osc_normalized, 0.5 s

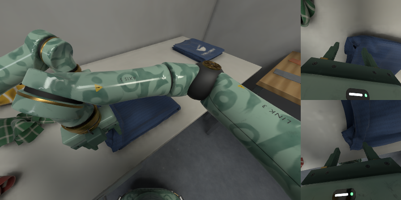R 338 139 868, 2 -4 -100, 57 -82 4, 70. L 500 250 867, 2 -4 -100, 57 -82 5, 70. Base. Head 0 50. Camera 225 0 1194, 64 0 -77, 0 -100 0

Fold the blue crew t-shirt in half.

[0.043, -0.041, -0.108, -0.040, -0.022, 0.000, -0.28, 0.027, -0.052, -0.105, -0.040, -0.032, 0.002, -0.27, 0.000, 0.000, 0.000, 0.000, 0.000]
